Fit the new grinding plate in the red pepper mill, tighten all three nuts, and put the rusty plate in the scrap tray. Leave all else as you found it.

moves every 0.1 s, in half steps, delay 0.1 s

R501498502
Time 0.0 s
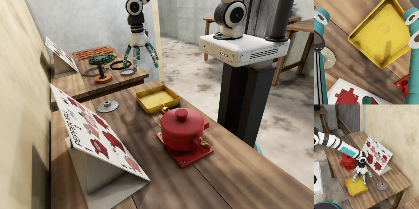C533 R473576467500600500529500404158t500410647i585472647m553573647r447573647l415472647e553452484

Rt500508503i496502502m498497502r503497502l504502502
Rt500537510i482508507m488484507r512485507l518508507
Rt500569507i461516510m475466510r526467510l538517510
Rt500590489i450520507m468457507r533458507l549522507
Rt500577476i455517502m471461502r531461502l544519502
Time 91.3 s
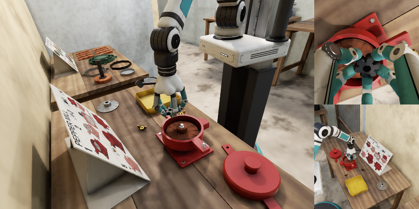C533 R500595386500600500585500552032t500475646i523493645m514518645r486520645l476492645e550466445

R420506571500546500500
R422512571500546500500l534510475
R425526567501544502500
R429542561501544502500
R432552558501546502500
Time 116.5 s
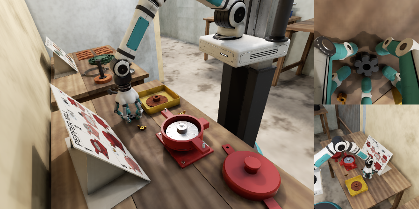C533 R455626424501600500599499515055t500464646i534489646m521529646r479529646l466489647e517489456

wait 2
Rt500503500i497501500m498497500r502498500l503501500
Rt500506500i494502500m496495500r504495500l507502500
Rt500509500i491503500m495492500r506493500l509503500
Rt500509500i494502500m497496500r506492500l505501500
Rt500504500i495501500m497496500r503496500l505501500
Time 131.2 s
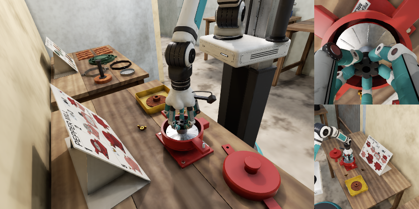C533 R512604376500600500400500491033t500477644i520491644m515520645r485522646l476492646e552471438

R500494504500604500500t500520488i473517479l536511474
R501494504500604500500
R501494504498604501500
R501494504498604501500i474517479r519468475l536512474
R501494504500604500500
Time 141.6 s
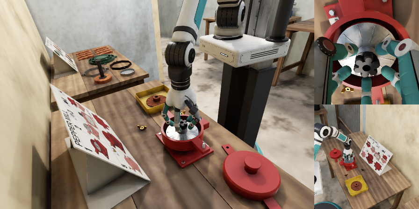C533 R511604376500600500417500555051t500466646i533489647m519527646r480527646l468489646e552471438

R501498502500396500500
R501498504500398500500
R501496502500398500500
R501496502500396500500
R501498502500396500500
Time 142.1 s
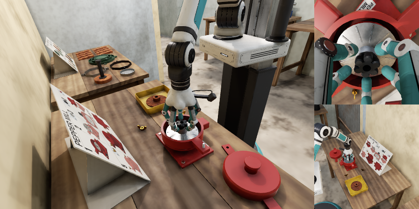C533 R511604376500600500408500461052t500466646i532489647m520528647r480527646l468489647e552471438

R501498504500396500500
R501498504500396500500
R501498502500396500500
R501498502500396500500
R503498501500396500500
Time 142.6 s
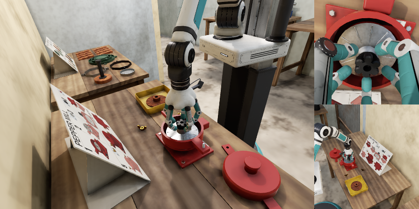C533 R511604376500600500483500401052t500466646i532489647m520528647r480527646l468489647e552471438

R503498501500396500500
R501498502500396500500
R501496504500398500500
R501496504500398500500
R501498502500396500500
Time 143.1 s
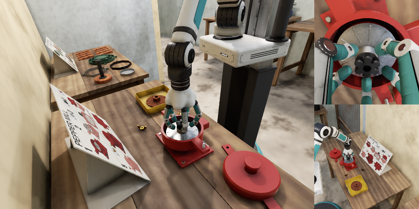C533 R511604376500600500573500432052t500466646i532489647m520528647r480527646l468489647e552471438

R501498502498396501500
R501498502498396501500
R501498504500398500500
R501498504500428500500
R501498502500470500500
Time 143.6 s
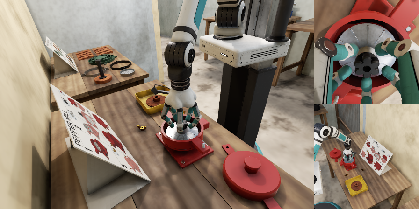C533 R511604376500600500597500523052t500466646i532489647m520528647r480527646l468489647e552471438

hold
hold
Ri499501500m500499500
R503496503500502500500t500503500i496502500m498496500r502497500l504502500
Rt500507500i495502500m497496500r504494500l507503500
R501498502t500509500i495502500m497496500r503496500l505502500
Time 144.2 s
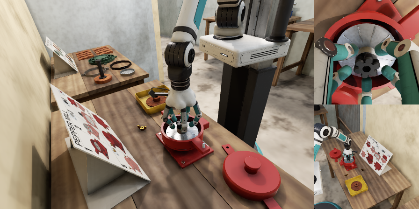C533 R511604376500600500593500536050t500467646i531490647m520527647r481527646l468489647e552471438

R501498502498502501500t500504500i495502500m497496500r503496500l505502500
R501498502500510500500t500504500i495502500m497496500r503496500l501500500
R501498504500546500500t500505498i492502497m495493497r505493497l508502497
R501498504500582500500t500516492i479506488m487483488r513481488l522507488
R501498504500600500500t500520489i475508484m484479484r515476483l528509483
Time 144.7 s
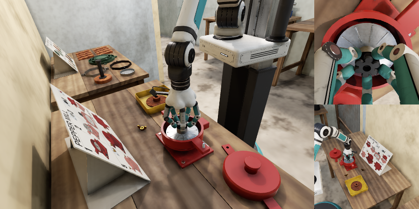C533 R511604376500600500598500520037t500473647i524492647m516521647r485523647l473492647e552471438

R501498502500604500500t500521488i476508484m483479484r516475482l529509482
R501496502500604500500t500522487i474508483m482478482r516473480l531509480
R501496502500604500500t500523487i473508482m480477481r517471479l533509479
R501496502500604500500t500523486i473509481m479477480r517470478l534509478
R501496502500604500500m479478480l534509477
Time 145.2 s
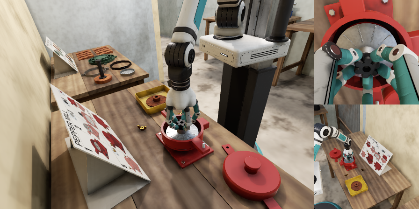C533 R512604376500600500572500430033t500476645i521493645m516518645r487522646l475493646e552471438

R501496502500604500500t500523486m479481481
R501496502500604500500
R501494502500604500500i473508481m478481481r516469477
R499494503500604500500m477481481
R499496503500604500500t500524485i472508481r516468476l535509476
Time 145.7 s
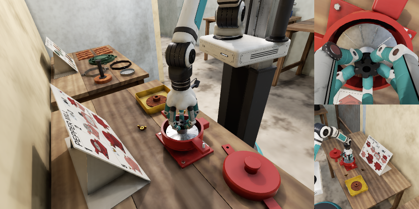C533 R512604376500600500481500402032t500476645i521493644m516516644r486522646l475493646e552471438

R499494503500604500500m477482481
R499494503499604498500
R499494503497604499500
R500494504498604501500
R500494504500604500500i473508482m476482482l536509475
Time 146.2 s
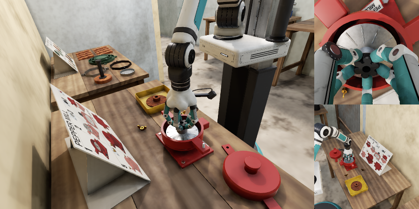C533 R512604376500600500407500462032t500476645i521494644m515516644r486522646l475492646e552471438

R500494504500604500500
R500494504500604500500m476483482r517468475
R500494504498604501500
R500494504498604501500
R501494504500604500500i474506483r517468475l535510476
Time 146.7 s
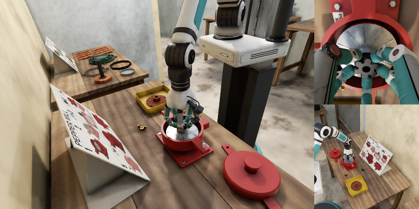C533 R511604376500600500418500557032t500475645i521494644m514517644r485521646l475491646e552471438

R501494504500604500500
R501494504500604500500
R501494504500604500500
R501494504501602502500m477484482
R501494504501572502500
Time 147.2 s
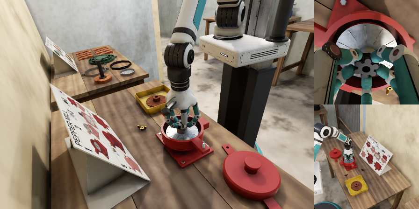C533 R511604376501600500503500600032t500475645i521494644m514517644r485521646l475491646e551471438

R501494504498530501500t500525485i474505484m477484483l535511475
Ri475504485m477485484r517468476l535511476
R503494503501500502500t500519490i483501491m481491490r512474483l528509483
Rt500521488i480502489m480489488r514472480l531509480
Rt500524486i477503486m478486485r517469476l535511475
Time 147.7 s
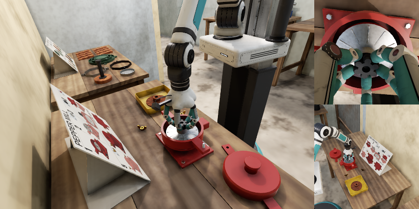C533 R511604376500600500535500594033t500475645i521494644m514518645r484521646l475491646e552471438

R501496504500500500500t500523486i477504486m481483485r518471477l534511476
Rt500511495i489501495m491493495r508485492l517506492
R501494504500498500500t500499500i500499500m500501500r500500501l500500501
Ri501500500m500501500r499500500
Rm500501500r500501500l500500499
R503498501500498500500t500500499i500500499m500501500r500500499l500500499
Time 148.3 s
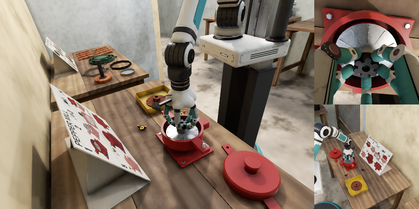C533 R511604376500600500534500594036t500473646i523494645m515519645r483522647l473490647e552471438

R503498501500496500500t500499500i501499500m501502500r499501500l499500499
R503498501500466500500t500495500i506497500m504506500r497504499l495499499
R501498502500426500500t500493501i509495501m505508501r497505500l494499500
R501498504500404500500t500494500i509495501m504506501r498504500l496500500
R501498504500398500500t500498500i506497501
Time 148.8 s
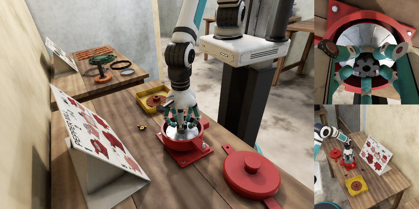C533 R511604376500600500506500600046t500468646i528492645m518524645r481526646l469489646e552471438

R501496502498396501500i502499500
R501498502498396501500i499500500
R501498504500398500500
R501498502500396500500
R501498502500396500500
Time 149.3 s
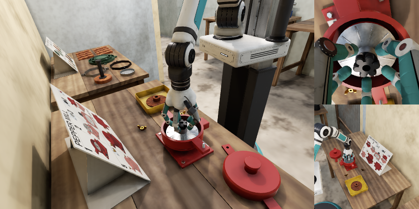C533 R511604376500600500420500561051t500466646i532489646m520527646r480527646l467490646e552471438

R501498502500396500500m500501500
R501498504500396500500
R501496504500396500500
R501496502500398500500
R501498502500398500500
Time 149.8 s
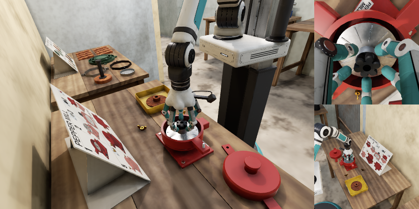C533 R511604376500600500406500466051t500466646i532489646m520527646r480527646l467490646e552471438

R501498502500396500500
R501498502500396500500
R501498502500396500500
R503498503500396500500
R503498503500396500500
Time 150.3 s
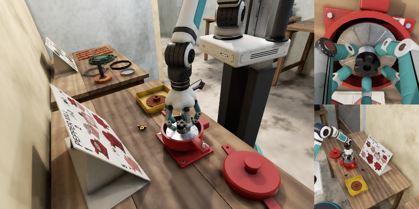C533 R511604376500600500477500403052t500466646i532489646m520527646r480527646l467490646e552471438

R501498502500396500500
R501498502500396500500
R501496502500396500500
R501496504500396500500
R501498502498398501500
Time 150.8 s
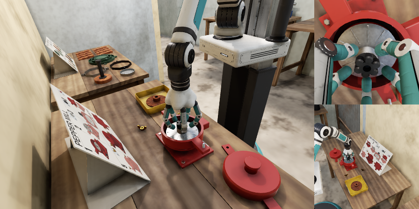C533 R511604376500600500569500428052t500466646i532489646m520527646r480527646l467490646e552471438

R501498502498398501500
R501498504500396500500
R501498504500396500500
R501498502500416500500
R501498502500458500500
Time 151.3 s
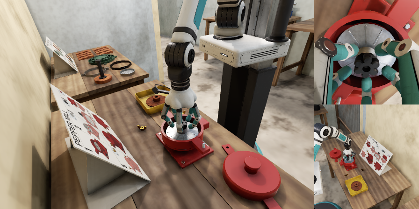C533 R511604376500600500598500518052t500466646i532489646m520527646r480527646l467490646e552471438

hold
hold
hold
Rt500504500i497501500m498497500r502497500l504501500
Rt500507500i493502500m496494500r504494500l507502500
R503496501498502501500t500510500i491503500m494492500r506492500l510503500
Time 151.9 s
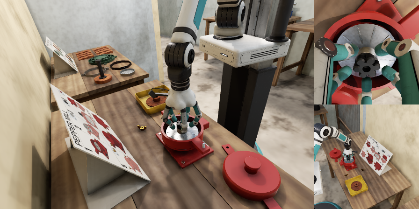C533 R511604376500600500593500536050t500467646i532490646m520527646r480527646l468490646e551471438

Rt500503499i496502499m497496499r503496499l505501499
R501498504500510500500t500513494i482506491m489485491r511485491l518506491
R501498504500540500500t500524485i468510478m481474479r519473478l532510478
R501498504500574500500t500530481i462512471m478470472r523468471l538512470
R501496504500592500500t500528482m480471475r521469473
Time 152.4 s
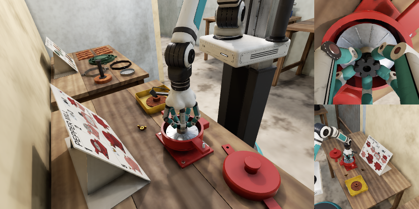C533 R511604376500600500598500522033t500474645i524492645m513519644r486521645l475493645e552471438

R501494504500600500500i464511473r519469474l538510472
R501494502500604500500r515469475l538509472
R501494502500604500500l538508472
R501494502500604500500
R501494502500604500500t500528482m482471476r514468475
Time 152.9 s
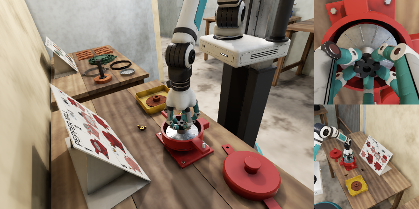C533 R511605376500600500575500434031t500475645i523493644m513519644r490520644l475493645e552471438

R501494502500604500500
R501494502498604501500
R501494502498604501500m482472477r513468476
R501494502499604498500
R499494503499604498500
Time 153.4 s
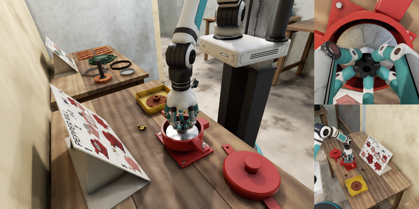C533 R512605376500600500486500401031t500475645i523494644m513519644r489520644l475493645e552471438

R499494503498604501500i464508473m483472477r512468476l539509471
R501494502499604503500
R501494502500604500500
R499494503500604500500m484472478r511468477
R499494503498604501500
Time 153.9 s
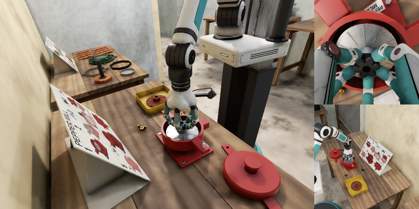C533 R512605376500600500409501458031t500474645i523494644m513518644r489520644l475493645e551471438

R501494504498604501500
R501494504500604500500
R501494504501604502500m485473479r510467477l539509469
R501494504501604502500
R501494502500598500500
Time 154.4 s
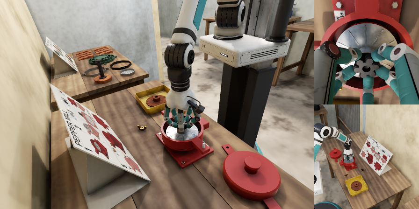C533 R511605376500600500415500553030t500474645i523493644m513518644r490520644l475493645e551471438

R501494502500562500500t500531479m482476480r506465477l540505471
Rt500528481i470517475m480481482r502464478l542498471
Ri472517477m478485483r499463478l543495471
Rt500526483i472518477m477486483r498463478l543494470
R503492503499508503500i472518477r498462478l544494470
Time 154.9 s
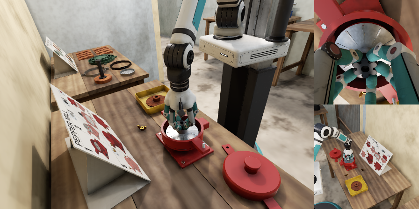C533 R511605376501600500447500585027t500477644i518488643m517511643r495521643l473498645e551471438

R505492502499536503500t501527482i473519477m477486484r497461477l544493470
R505492502500560500500
R504492500500546500500t501528481i473520477m476488484r496460476l545491469
hold
Rt501527482i474522477m474489484l545488468
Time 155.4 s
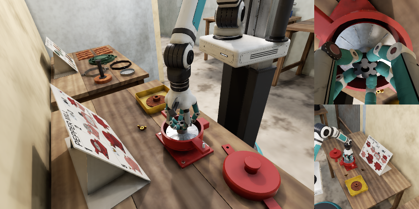C533 R511605376501600500473500596027t500477644i518489643m517511643r495521643l473498645e551471438

hold
Rt501521487i477516482m480489487r502466480l540491475
Rt500508496i492506496m493496497r502489495l514500494
Rt500499500i500500501m501500500r500501500l500501500
Ri501500500m500501500l499500500
R503494501500502500500t500499500r499499500l500498500
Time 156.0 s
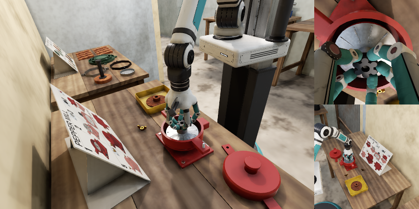C533 R511605376500600500474500596030t500476644i519488644m518512644r496523644l472499645e551471438

Ri500500499m499500499r498498499l500498500
R503496503t500497500i502499499m500502499r497500499l498498500
R503486503t500491500i509499500m503510500r491505500l494494500
R504476500500498500500t500488502i516499502m507516502r484509502l491491501
R511464496500490500500i513500503m504517503r484509503l494493501
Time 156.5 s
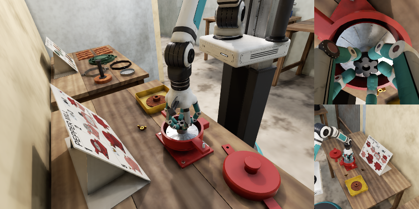C533 R511603376500600500474500597038t500471644i523487644m520516643r493526643l469497645e552471438

R520456486498474501500m501510502r490504502l497495501
R541466467500446500500r496500501
R562482450500422500500t500499500i502500500
R577494438500406500500t500499500
R581498433500396500500
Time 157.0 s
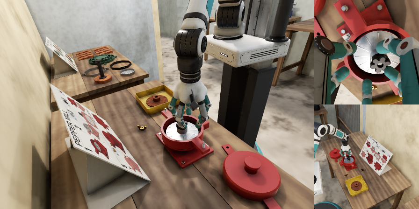C533 R520595368500600500440500580061t500462646i536487646m523531646r478532646l463489646e558468438

R583500432500394500500
R584502434499394498500
R582510434497394499500i500501500
R580518435497396499500
R577528438500398500500
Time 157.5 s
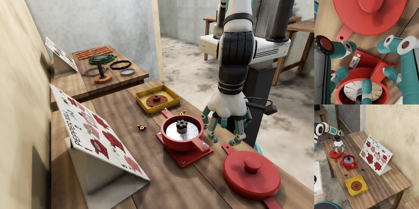C533 R543597349500600500400500491061t500461646i537488646m523531646r478532646l463488646e567474428

R569532446500406500500
R550526462499432498500
R530516478497458499500
R514506491497478499500
hold
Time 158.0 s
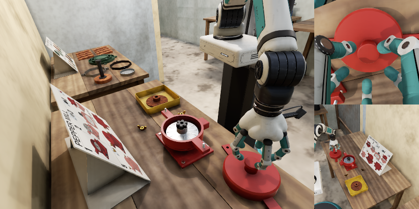C533 R558604335500600500432500426061t500461646i537488646m523531646r478532646l463488646e573483419

hold
hold
R501504502
R501512504
R501524504
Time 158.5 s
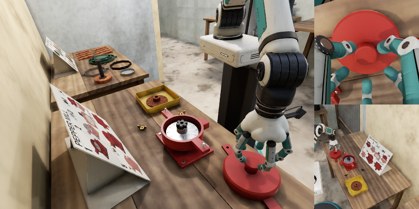C533 R559605335500600500435500424061t500461646i537488646m523531646r478532646l463488646e573484418

R501532502
R501536502
R501534504
R501524502
R501514502
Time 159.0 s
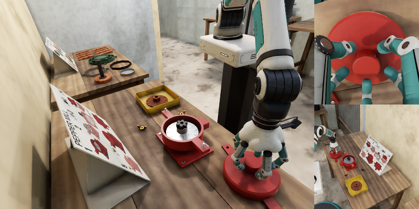C533 R559614335500600500435500424061t500461646i537488646m523531646r478532646l463488646e572489415

R501506504
hold
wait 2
R501498502t500503500i497501500m498498500r501497500l503501500
Rt500506500i494502500m496496500r503495500l507502500
Rt500509500i491503500m495493500r505492500l510503500
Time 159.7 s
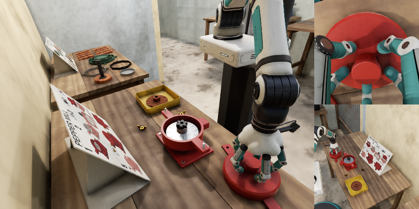C533 R559616335500600500435500424060t500462646i537488646m523531646r478532646l463489647e572490415

Rt500511500i490503500m494491500r506491500l511503500
Rt500511500i489503500m494491500r507491500l511503500
Rt500504500i491503500m494492500r506492500l505501500
Rt500504500i495501500m497497500r503496500l505502500
Rt500501500i499500500m500501500r501499499l502501499
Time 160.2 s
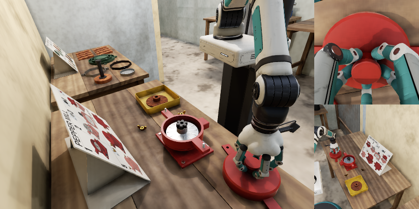C533 R559616335500600500435500424034t500476647i523492647m515520646r485521647l476492647e572490415

Rt500511495i486505492m491488492r510486491l517506491
Rt500521488i473509482m483476482r518475481l530510481
R501492502t500524485i468511477m480472477r521470476l534511476
R501480502t500518490i476508484m484479484r516476483l527509483
R501462502i476509484r516476483
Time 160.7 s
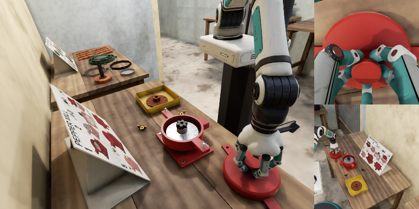C533 R559616335500600500435500424029t500478646i520493645m514518645r486520646l478492646e572490415

R501440502t500520488i473510481m482477481r518474480l530511479
R501422502t500523486i470511478m480474478r520471477l533512476
R502416499
R501420502
R501422504t500522486i471511479
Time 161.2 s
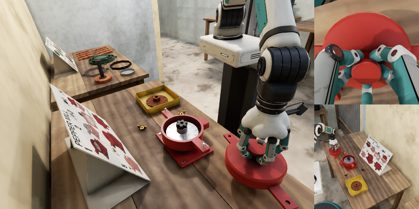C533 R559600335500600500435500424029t500479646i520493645m514518645r486520646l478492646e573482420

R493428509
R480440520500498500500
R460456537500494500500
R439470553500490500500
R425484567501488502500
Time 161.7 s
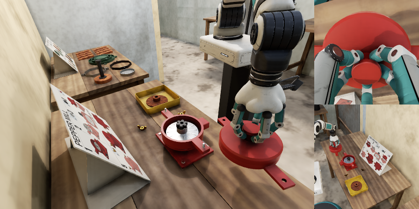C533 R552586341501600500437500422029t500479645i520493645m514518645r486520646l478493646e572473427

R420490571501488502500i470512478m479474478r520470476
R420490571500488500500
R420492571500488500500
R421492573501486502500
R421492573501486502500
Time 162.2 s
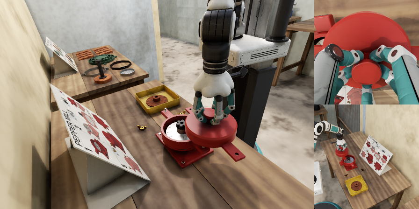C533 R530585360500600500447500415029t500479645i520494645m513518645r486520646l478493646e564466438

R425494567500488500500
R435500559500490500500t500522486l533513475
R453506544501494502500
R476508526503496501500
R492502512
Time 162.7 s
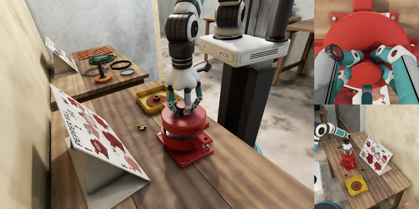C533 R512587375500600500455500411029t500479645i520494645m513519645r486520646l478493646e557463445

hold
hold
hold
R501496502498500501500
R501500502
R501504504
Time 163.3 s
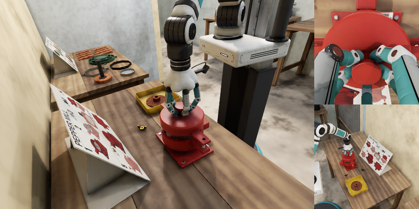C533 R512588376500600500456500410029t500479645i520494645m513519645r486520646l478493646e556464445

R501506504500498500500
R501506504
R501506504
R501504504
R501500504i471512478l533514474
